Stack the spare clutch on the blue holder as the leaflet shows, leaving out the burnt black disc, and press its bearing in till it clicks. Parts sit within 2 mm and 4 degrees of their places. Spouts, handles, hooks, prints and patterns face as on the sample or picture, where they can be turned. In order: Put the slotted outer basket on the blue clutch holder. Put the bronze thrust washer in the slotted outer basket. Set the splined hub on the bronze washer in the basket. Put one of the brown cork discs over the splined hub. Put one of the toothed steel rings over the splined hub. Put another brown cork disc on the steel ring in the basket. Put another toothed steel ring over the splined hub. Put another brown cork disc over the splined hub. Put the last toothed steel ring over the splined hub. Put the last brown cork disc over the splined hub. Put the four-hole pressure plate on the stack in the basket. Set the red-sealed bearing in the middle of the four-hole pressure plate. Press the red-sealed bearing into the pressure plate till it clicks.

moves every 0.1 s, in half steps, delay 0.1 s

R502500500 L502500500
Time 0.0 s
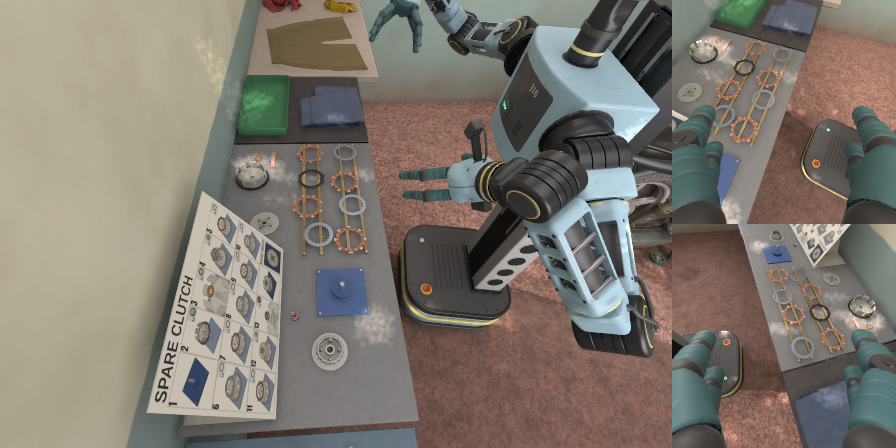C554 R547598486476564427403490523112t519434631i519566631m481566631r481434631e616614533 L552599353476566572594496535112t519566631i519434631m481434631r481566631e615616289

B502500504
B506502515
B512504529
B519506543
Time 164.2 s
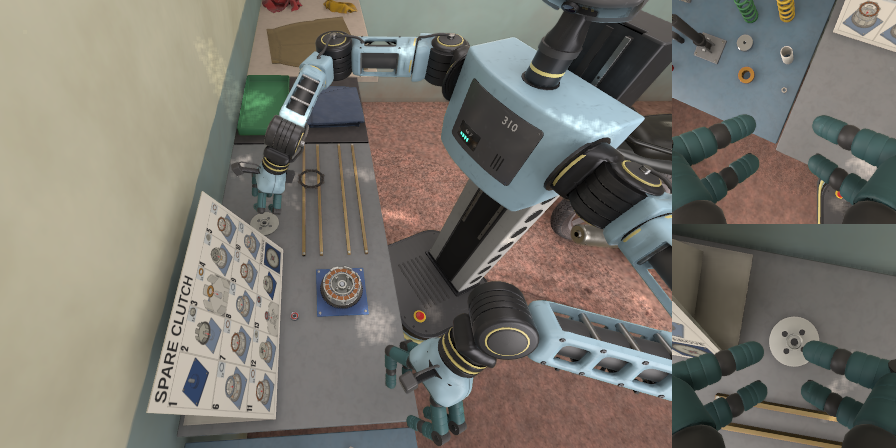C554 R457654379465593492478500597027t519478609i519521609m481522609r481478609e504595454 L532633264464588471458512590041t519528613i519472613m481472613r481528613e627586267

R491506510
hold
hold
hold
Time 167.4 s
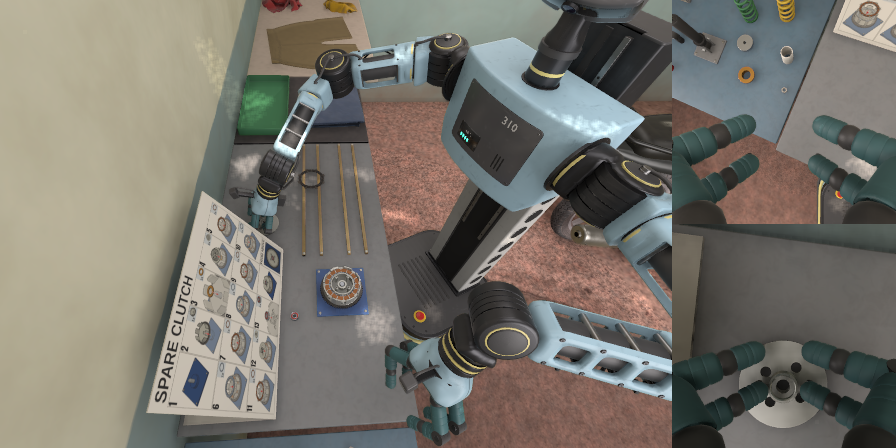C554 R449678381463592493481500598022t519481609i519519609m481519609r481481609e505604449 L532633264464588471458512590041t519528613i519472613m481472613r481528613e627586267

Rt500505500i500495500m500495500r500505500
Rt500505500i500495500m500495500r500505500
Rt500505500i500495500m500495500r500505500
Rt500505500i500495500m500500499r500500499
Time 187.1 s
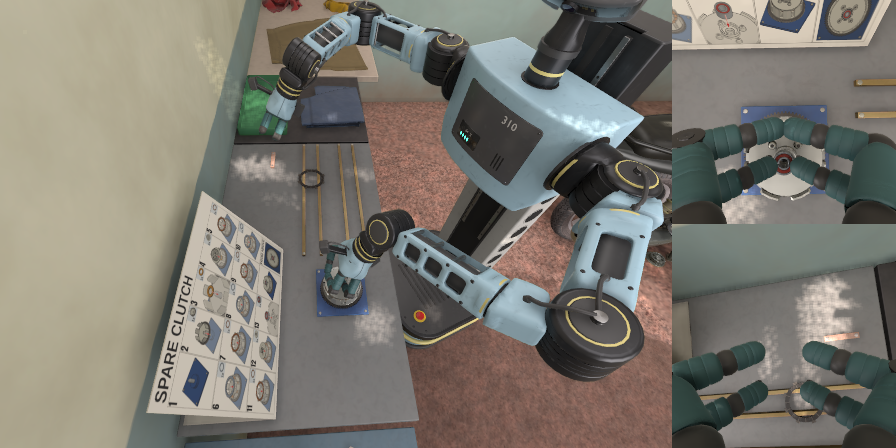C554 R459633422454588491506513599025t519479609i519521609m481521609r481479609e524591492 L504660330453588499497500600000t519506609i519493609m481487610r481513610e582593278

hold
hold
L503504500
L504508501
L504510501i500502499
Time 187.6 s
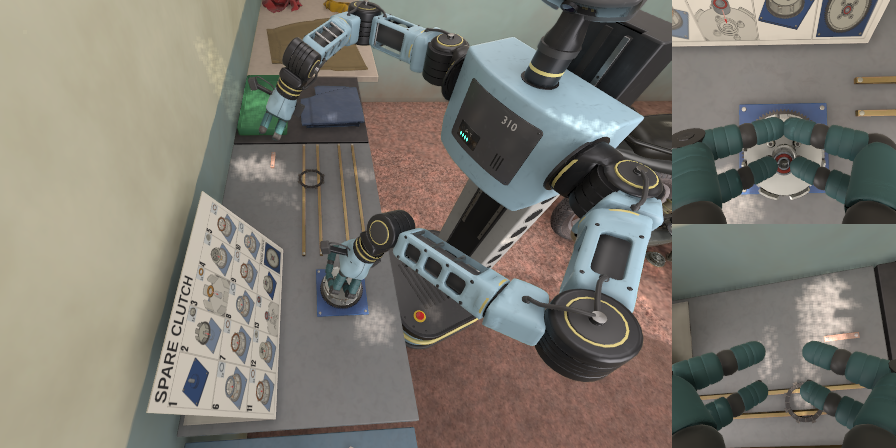C554 R459633422454588491506513599025t519479609i519521609m481521609r481479609e524591492 L504660330453588499498500600000t519506609i519493609m481487610r481513610e582593278

L503510500
L503510500
L501510499
L501508499i500501499
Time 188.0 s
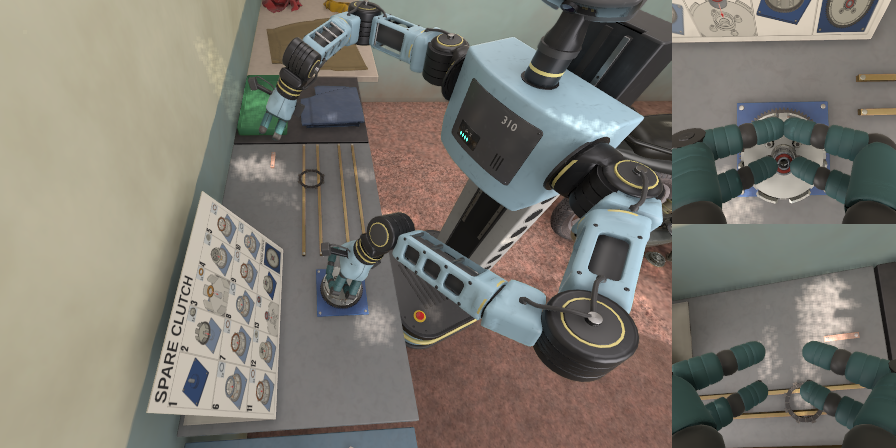C554 R459633422454588491506513599025t519479609i519521609m481521609r481479609e524591492 L504662330453588499498500600000t519506609i519493609m481487610r481513610e582594278

L501506499
hold
hold
Li500502499
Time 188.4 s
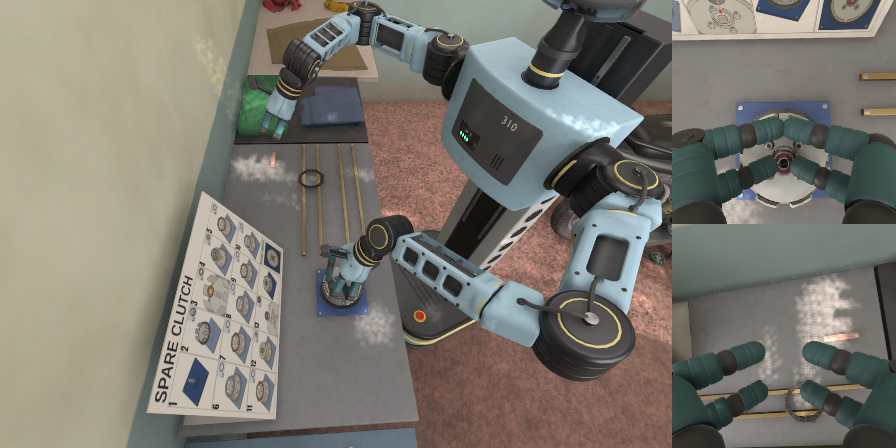C554 R459633422454588491506513599025t519479609i519521609m481521609r481479609e524591492 L504664330453588499498500600000t519506609i519493609m481487610r481513610e582595278

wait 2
Lt500500499i500501499m500503498r500497498
Lt500505500i500496500m500500498r500500498
Lt500510500i500491500m500496499r500504499
Lt500510501i500489501m500495500r500505500
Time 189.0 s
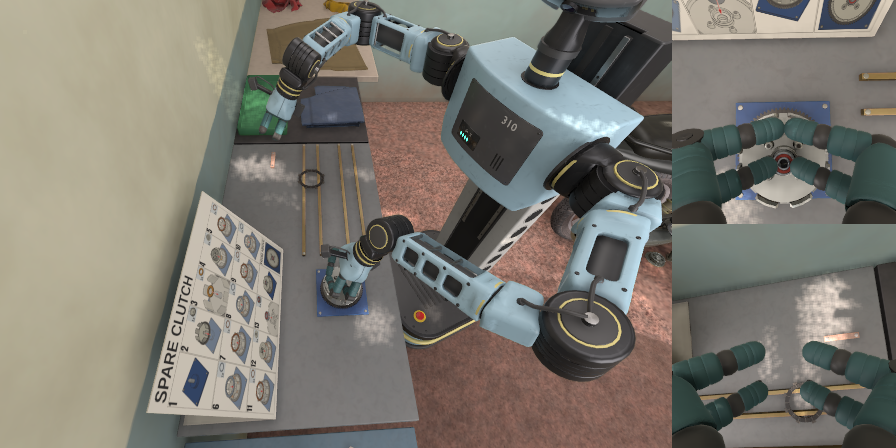C554 R459633422454588491506513599025t519479609i519521609m481521609r481479609e524591492 L504664330453588499498500600002t519509608i519491608m481487609r481513609e582595278

Lm500495500
L501498501i500496500
L501486501501500496500m500499500r500501500
L503474500501500490500
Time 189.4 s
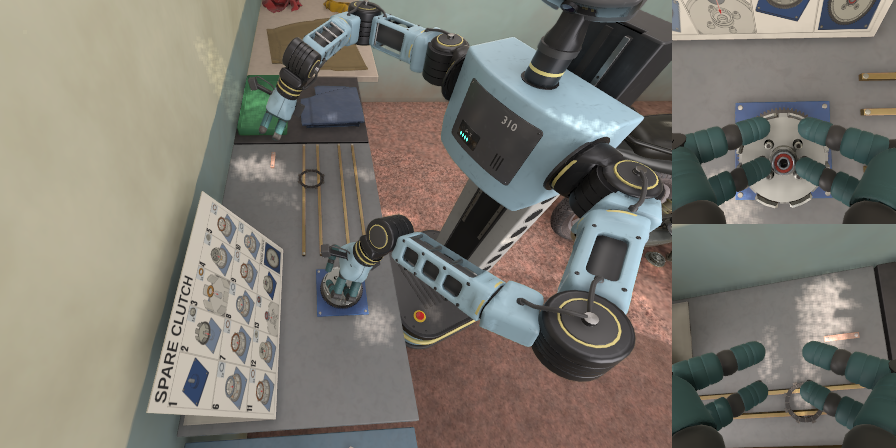C554 R459633422454588491506513599025t519479609i519521609m481521609r481479609e524591492 L504664330454589499498500600019t519518609i519482609m481482609r481518609e582595278

L501472499500500479500
L501478499501500469500
L500484500501500463500
L503488500501500460500e460484532
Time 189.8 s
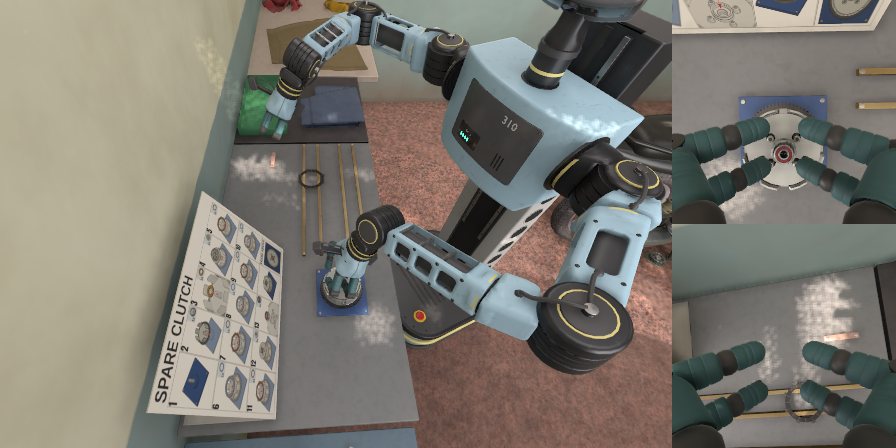C554 R459633422454588492506513599025t519479609i519521609m481521609r481479609e524591492 L504660330467594499497500600019t519518609i519482609m481482609r481518609e579592280

L503490500501500460500e458488535
L503492500502500462500e458494537
L501494501500500467500
L501494501500500476500
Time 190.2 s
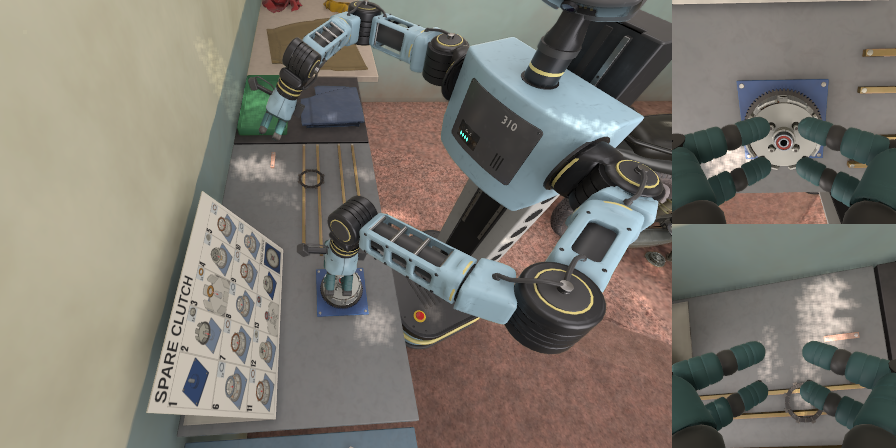C554 R459633422454588492506513599025t519479609i519521609m481521609r481479609e524590492 L505658330491600500497500600019t519518609i519482609m481482609r481518609e573590286

L503496500501500484500
hold
hold
hold
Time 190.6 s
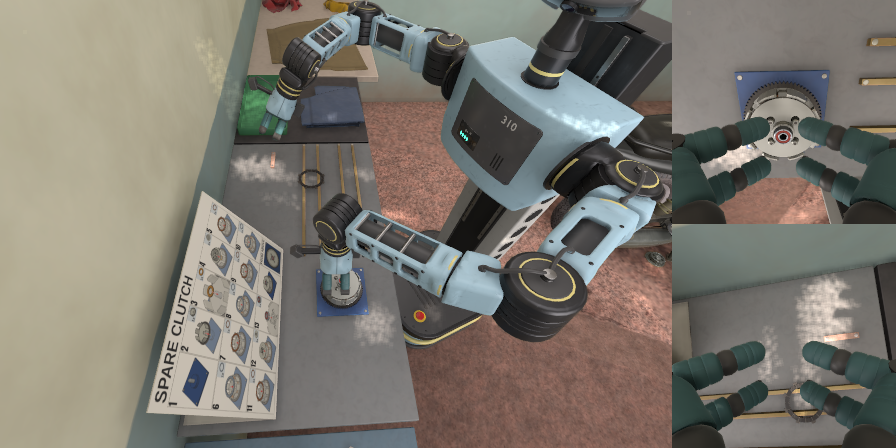C554 R459633422454588491506513599025t519479609i519521609m481521609r481479609e524590492 L505658330500600500498500600019t519518609i519482609m481482609r481518609e569590289

Lt500498502i500501501m500501501r500499501
hold
Lm500501501
Lt500498502i500501501m500501501r500499501
Li500501501m500501501r500499501
Lt500498502i500501501m500501501r500499501
Lt500498502i500501501m500501501r500499501
Li500501501m500501501r500499501
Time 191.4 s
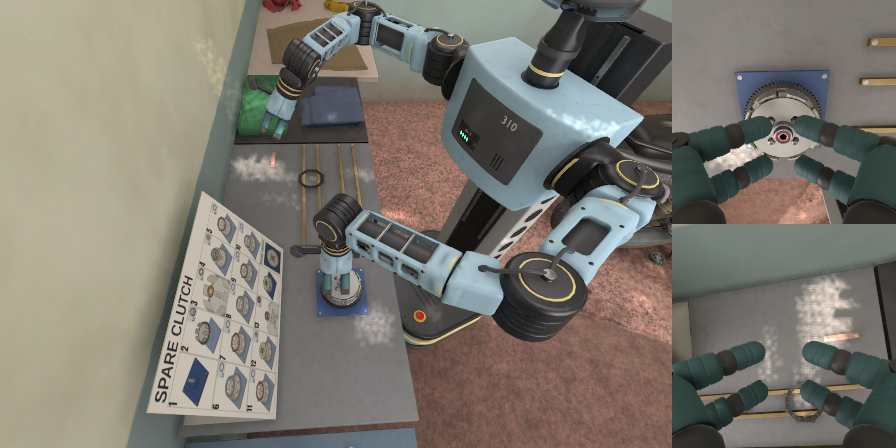C554 R459633422454588491506513599025t519479609i519521609m481521609r481479609e524590492 L505658330500600500497500600014t519514613i519484611m481484611r481516611e569590290

Lt500498502i500501501m500501501r500499501
Li500501501m500501501r500499501
Lt500498502i500501501m500501501r500499501
Li500501501m500501501r500499501
Lt500498501i500501501m500501501r500499501
Lt500491505i500506503m500506503r500494503
L503502500t500490505
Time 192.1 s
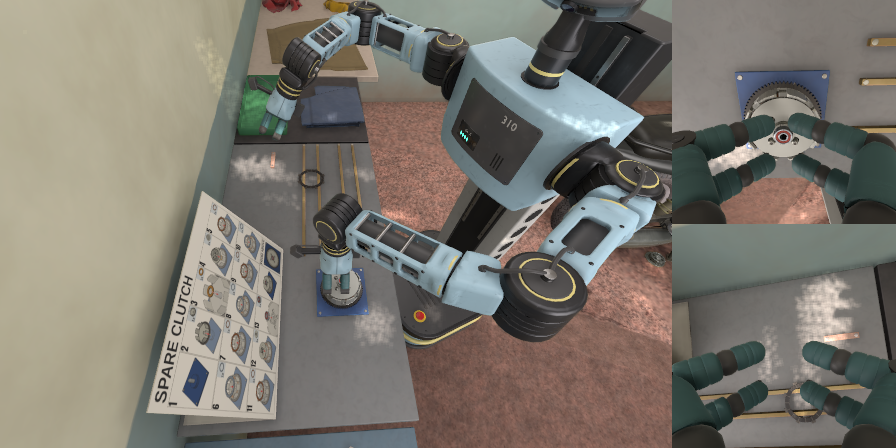C554 R459633422454588491506513599025t519479609i519521609m481521609r481479609e524590492 L505658330500600500497500600008t519510617i519486613m481486613r481514613e569590290

L503504500t500490504i500506502m500506502r500494502
L501506499t500499506i500506502m500507502r500493502
L501506499499500501500t500504507i500507502m500507502r500493502
L501506499t500506507i500507502m500507502r500493502
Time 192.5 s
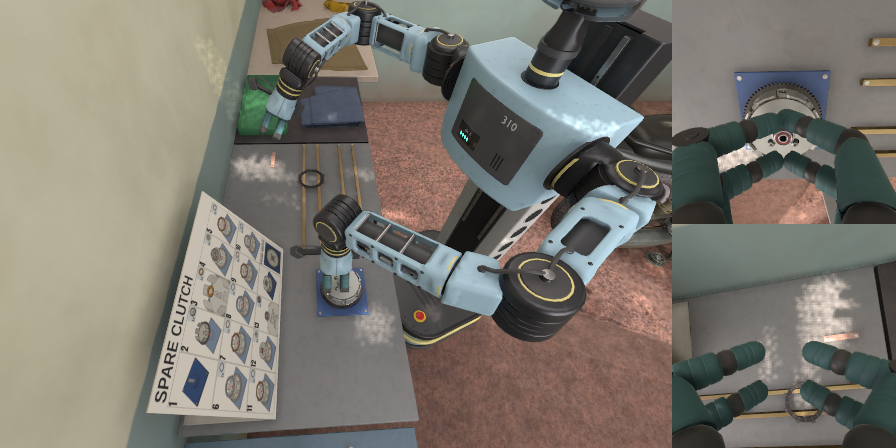C554 R459633422454588491506513599025t519479609i519521609m481521609r481479609e524590492 L505659330500600500497500600000t518503626i519491617m481493617r481507617e569590290

Li500507501m500507501r500493501
Li500507501m500507501r500493501
Li500507501m500507501r500493501
L503500500i500504502m500507501r500493501
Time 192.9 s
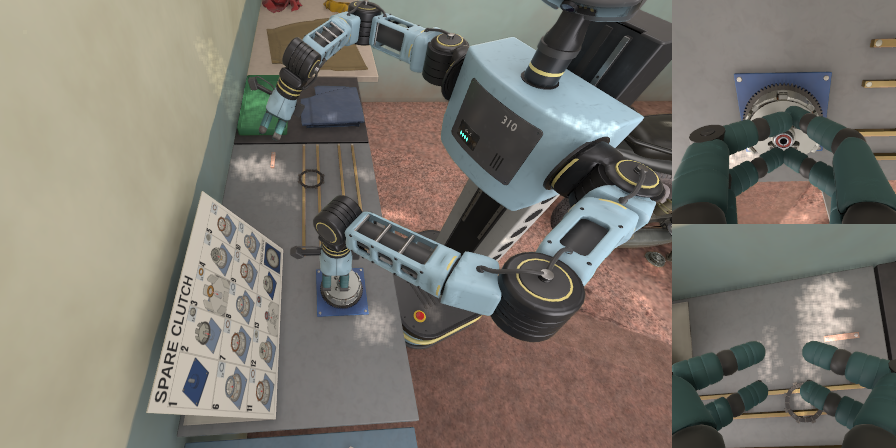C554 R459633422454588491506513599025t519479609i519521609m481521609r481479609e524590492 L505659330500600500497500600000t518508631i519499619m481494622r481506622e569590290

Li500502503m500506502r500495502
Li500499503m500504502r500496502
L501500499i500498504m500502502r500498502
L501504499i500497504m500500503r500500503
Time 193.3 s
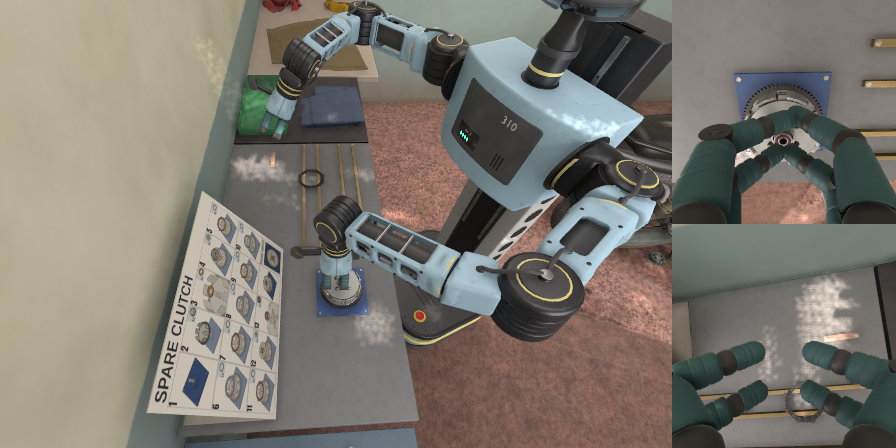C554 R459633422454588491506513599025t519479609i519521609m481521609r481479609e524590492 L505660330500600500497500600000t518510632i519501622m481494627r481507627e569590290

L503508500i500497504m500499503r500501503
L503510500i500496504m500499502r500501502
L503510500i500495504
L503510500i500495504
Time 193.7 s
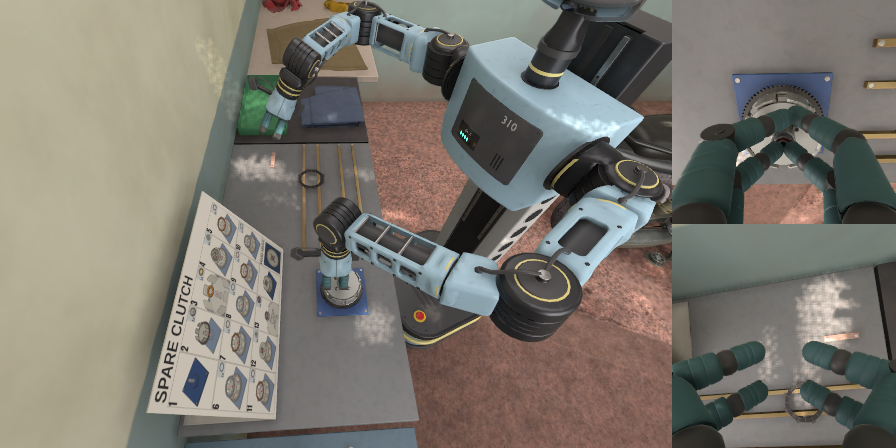C554 R459633422454588491506513599025t519479609i519521609m481521609r481479609e524590492 L505661330500600500497500600000t518510632i519499625m481492631r481508631e569591290

L503512500i500495504m500500501r500500501
L503516497i500496504
L501500499i500496503
Lm500500502r500500501
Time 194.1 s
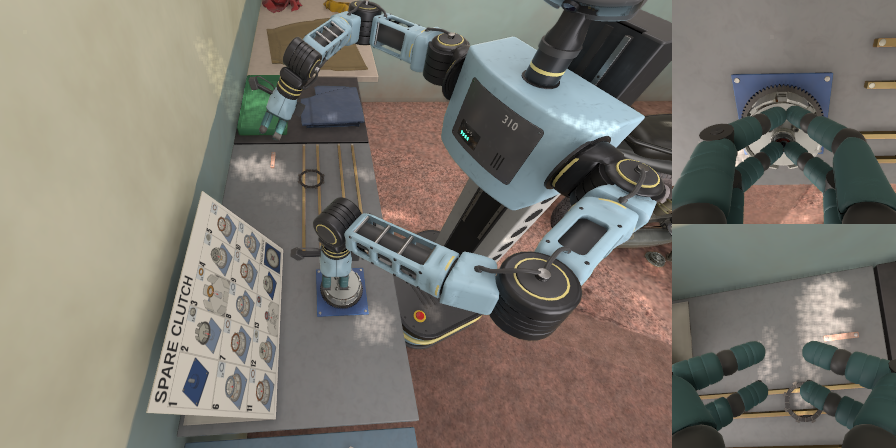C554 R460633423454588491506513599025t519479609i519521609m481521609r481479609e524590492 L505661330500600500498500600000t518509632i519494629m481492631r481508631e569591290

Lr500500501
Lm500499502
hold
Lm500499499r500499499
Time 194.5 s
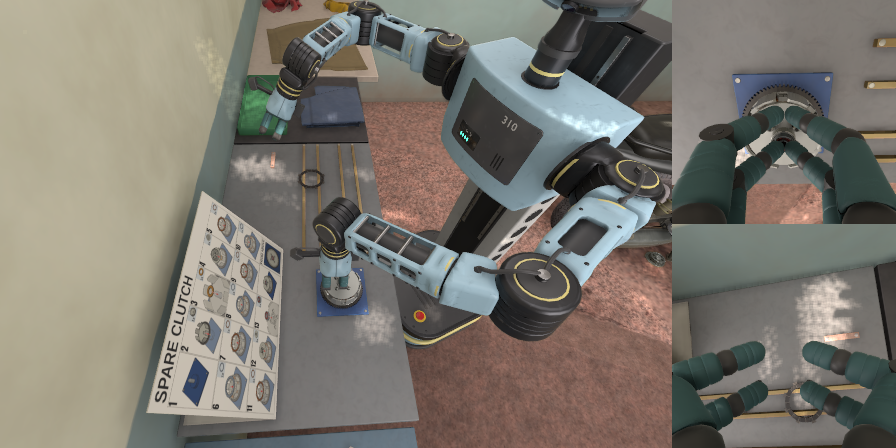C554 R459633422454588491506513599025t519479609i519521609m481521609r481479609e524591492 L505661330500600500497500600000t518508631i519492630m481493632r481509632e569591290

Lm500498498r500499498
L504506498m500495499r500499498
L504510498m500496499r500498497
L504516498
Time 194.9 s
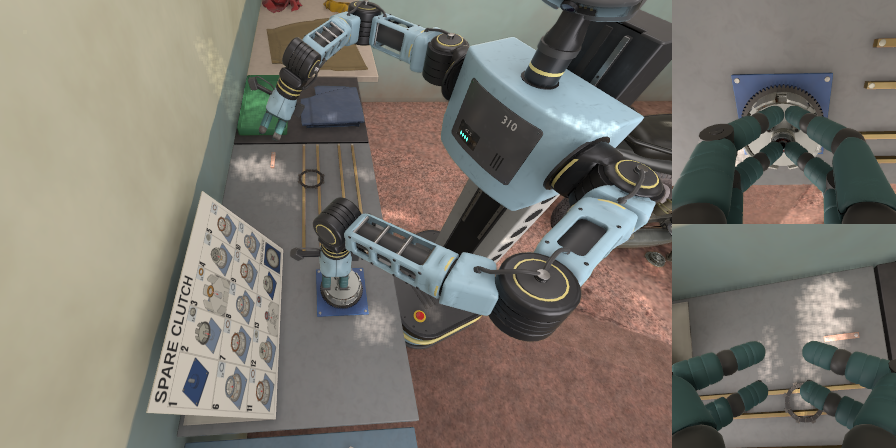C554 R459633422454588491506513599025t519479609i519521609m481521609r481479609e524591492 L505661330500600500497500600000t518508631i519492630m481491630r481508630e569591290

L503518497m500498501r500498499
L503520497m500501503r500498502
L503522497m500507501r500496502
L503526497
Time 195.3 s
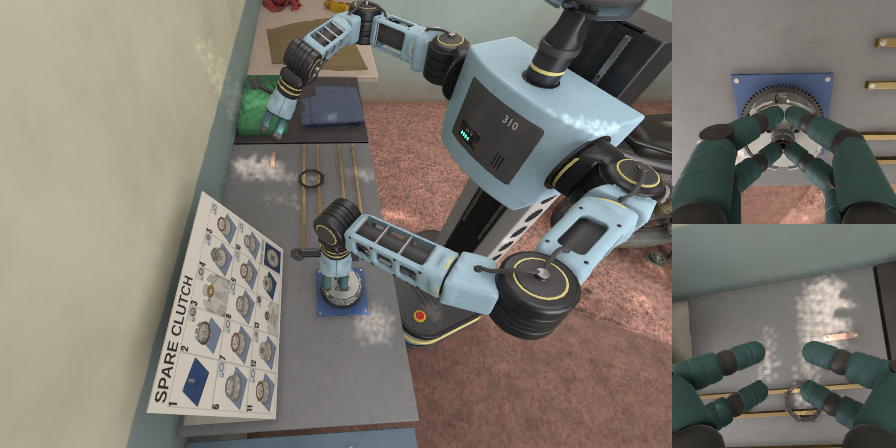C554 R460633423454588491506513599025t519479609i519521609m481521609r481479609e524590492 L505661330500600500497500600000t518508631i519492630m481491629r481508630e568592290

hold
Lm500500502r500499500
hold
L504528498
Lm500501502r500499500
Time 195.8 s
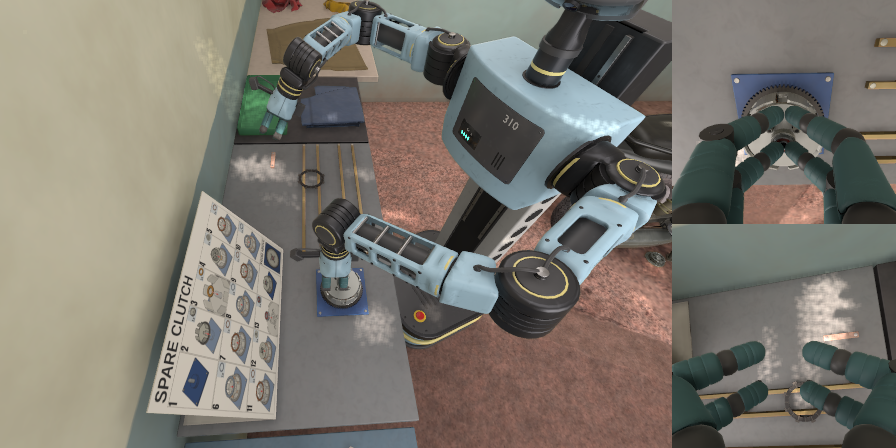C554 R460633423454588491506513599025t519479609i519521609m481521609r481479609e524591492 L505662330501600500497500600000t518508631i519492630m481493630r481509631e568592291

hold
Lm500502502
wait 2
L504510501502500504500
L504494501502500507500
L508478500499500518500m500498501
L514466502499500531500m500496500r500499500
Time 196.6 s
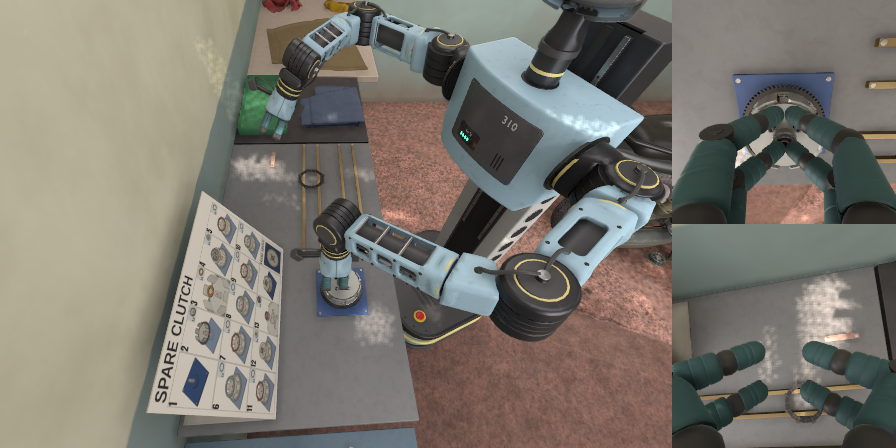C554 R459633422454588491506513599025t519479609i519521609m481521609r481479609e524591492 L505661330499600500498500600000t518508631i519492630m481494632r481509631e569592290

L523464502499500540500m500497499
L526476502501500541500m500499500
L520490499501500528500m500501500
hold
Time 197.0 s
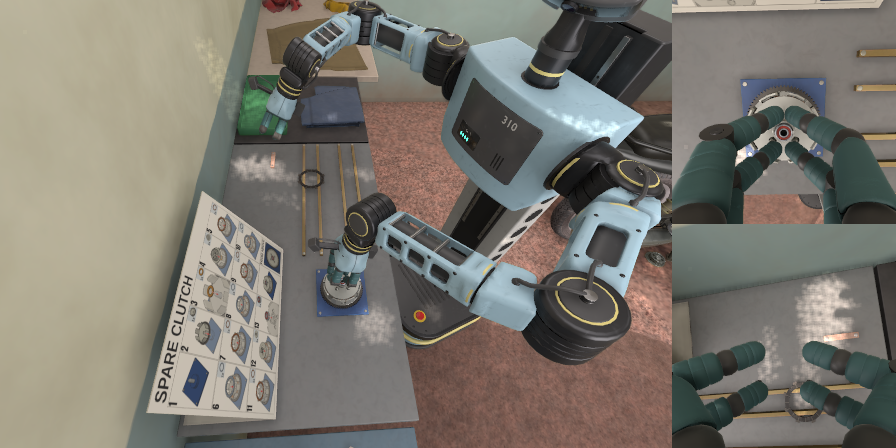C554 R460633423454588491506513599025t519479609i519521609m481521609r481479609e524590492 L508656330476597499497501600000t518508631i519492630m481491631r481509631e577588282

L503498500502500504500
hold
hold
L508492500500500503500t500505500i500494501m500494500r500506500
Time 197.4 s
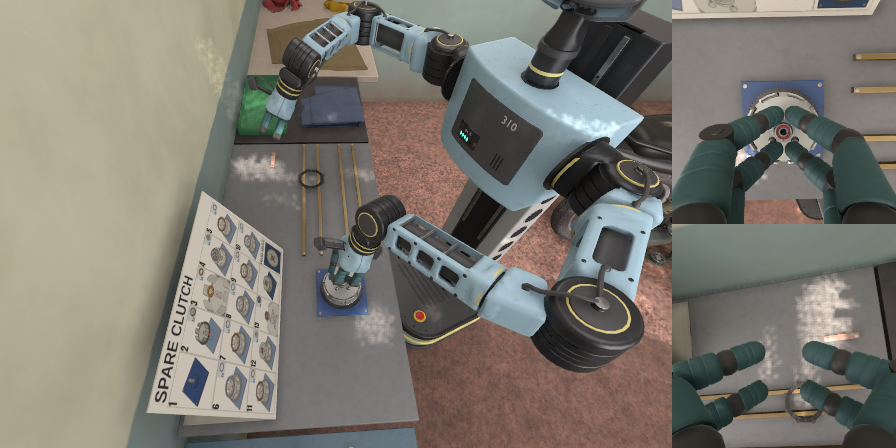C554 R459633422454588491506513599025t519479609i519521609m481521609r481479609e524590492 L508655330472596499498500600000t518508631i519492630m481492631r481509631e579588280

L511484499500500506500t500517493i500480491m500480490r500520490
L517476499499500510500t500522484i500478485m500478485r500521485
L521470500499500513500t500517496i500483501m500483501r500516501
L526466502501500514500t500517500i500484498m500484498r500516498
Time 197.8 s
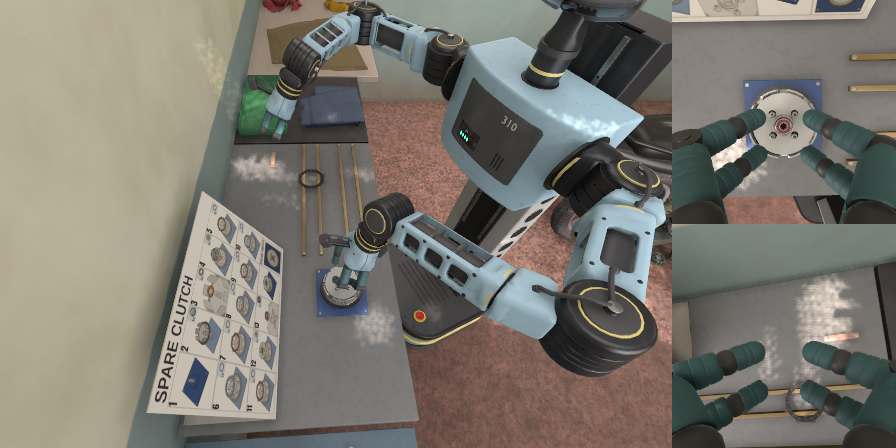C554 R459633422454588491506513599025t519479609i519521609m481521609r481479609e524590492 L510652330468595499498500600035t518526621i519475622m481474622r481526622e581587279

L527462500501500514500t500503494i500495493m500495493r500505493
L527464500501500514500t500501493i500496492m500497492r500504492
L524466500499500513500t501497493i500501493m500501493r500498493
L521470500501500511500t500499499i500502499m500501499r500498499
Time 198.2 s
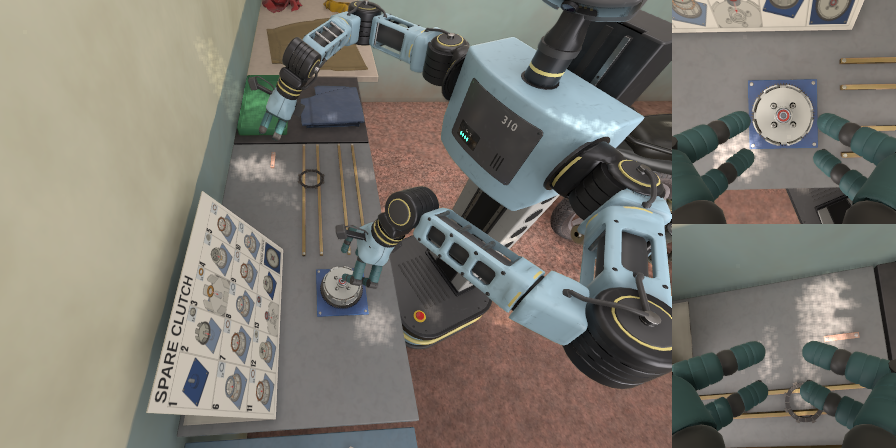C554 R459633422454588491506513599025t519479609i519521609m481521609r481479609e524590492 L514646330459591499498500600051t518533617i519466618m481466619r481534618e587585275

L518474501499500510500t500489496i500516494m500516494r500484494
L516480501499500507500t500499500i500502499m500502499r500499499
L513486501500500506500t500495497i500508496m500508496r500492496
Lt500504500i500495499m500495499r500505499
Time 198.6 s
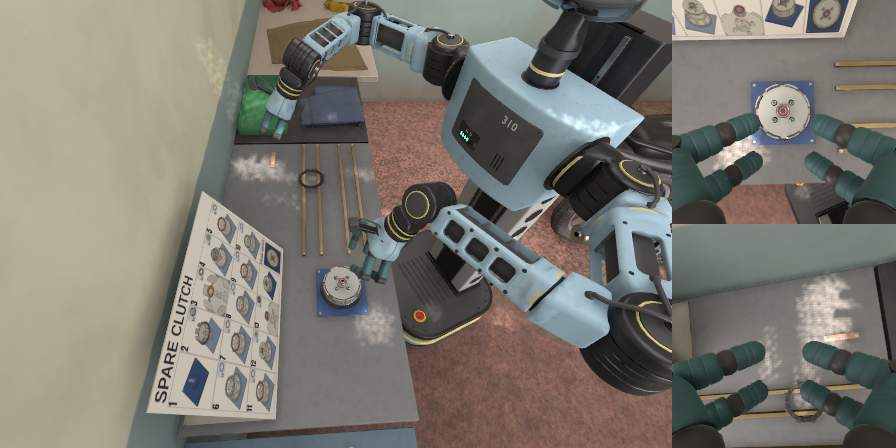C554 R459633422454588491506513599025t519479609i519521609m481521609r481479609e524590492 L517641331454589499498500600038t519528615i519474615m481473615r481527615e591584273

L504496498
hold
Lt500501500m500498500r500502500
hold
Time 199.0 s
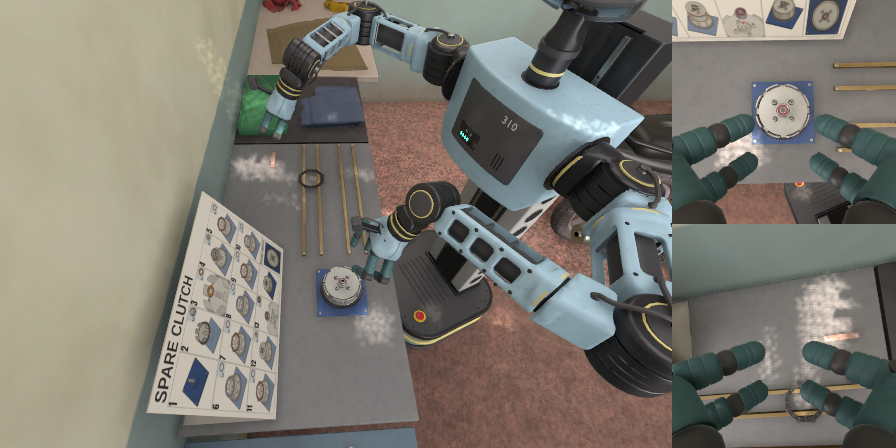C554 R459633422454588491506513599025t519479609i519521609m481521609r481479609e524590492 L517640330453588499498500600044t519530615i519470614m481470614r481530614e592584273

hold
hold
hold
hold
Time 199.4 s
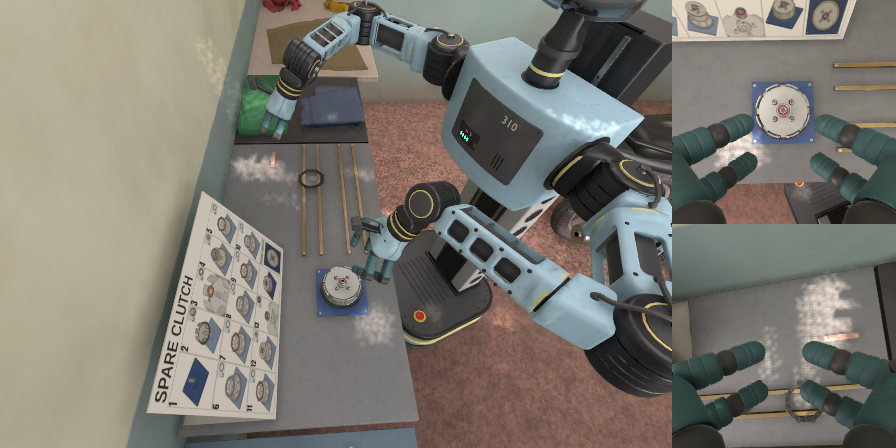C554 R459633422454588491506513599025t519479609i519521609m481521609r481479609e524590492 L517640330453588499498500600044t519530614i519470614m481470614r481530614e592584273

hold
hold
hold
hold
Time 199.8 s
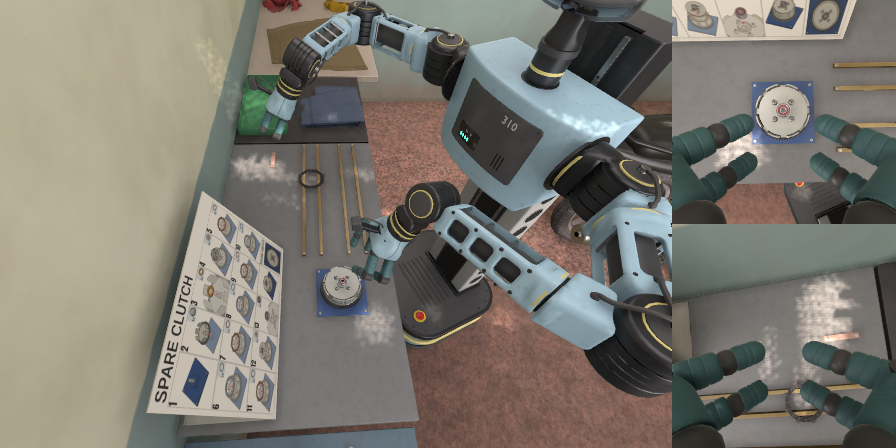C554 R459633422454588491506513599025t519479609i519521609m481521609r481479609e524590492 L517640330453588499498500600044t519530614i519470614m481470614r481530614e592584273

done
